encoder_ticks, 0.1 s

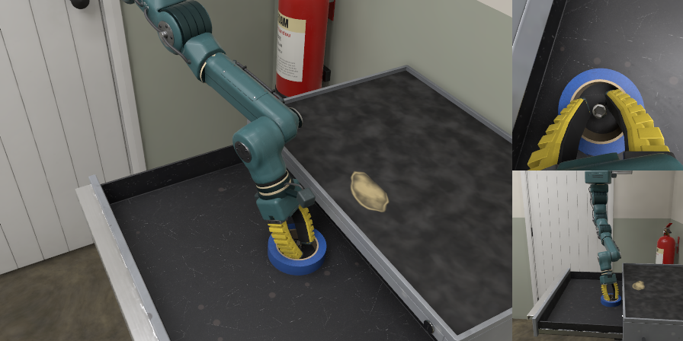R joints 74 17 37 23 7 -52 163, 123 -556 20, 22 -38 -90, -87 -49 0, 26. Torso joints 438. Base. Camera -286 -1164 812, 35 69 -64, 89 -45 0
2889,2246,2470,2312,2133,1452,3906,26,438,0,0,2048

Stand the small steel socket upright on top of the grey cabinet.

2889,2245,2471,2312,2133,1452,3906,7,438,0,0,2048
